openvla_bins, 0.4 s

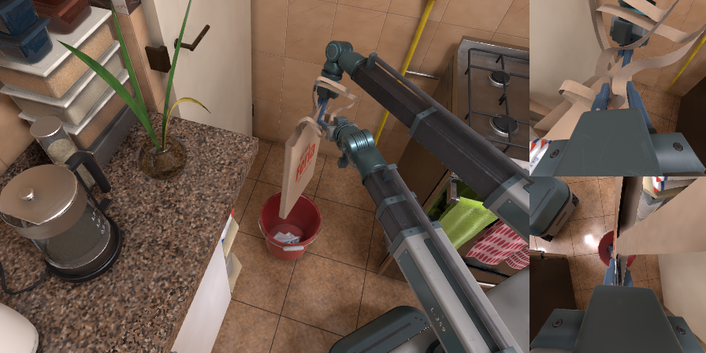R 178 -193 1261, -22 82 53, -85 -43 30, 2. L 194 -167 1129, -16 -37 92, 98 -13 12, 27. Camera 1717, 2 -59 -81

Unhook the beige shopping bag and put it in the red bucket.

128 128 128 128 128 128 0 128 130 126 128 129 129 127
